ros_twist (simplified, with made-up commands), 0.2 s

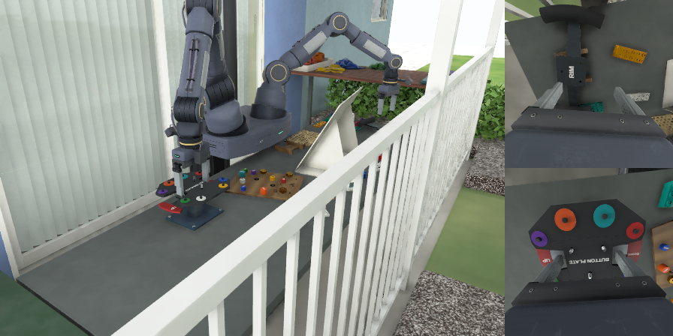R 232 -514 105, 0 0 -100, -2 100 0, 101. L 442 580 131, 0 0 -100, -21 -98 0, 100. Base. Camera 977 -1259 597, -53 75 -39, 81 58 0

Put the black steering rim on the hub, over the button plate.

right_twist: {linear: {x: 0.001, y: 0.006, z: 0.063}, angular: {x: 0.00, y: 0.00, z: 0.00}}
right_gripper: {position: 0.101}
left_twist: {linear: {x: 0.014, y: 0.059, z: -0.037}, angular: {x: 0.00, y: 0.00, z: 0.00}}
left_gripper: {position: 0.100}
cmd_vel: {linear: {x: 0.000, y: 0.000}, angular: {z: 0.00}}
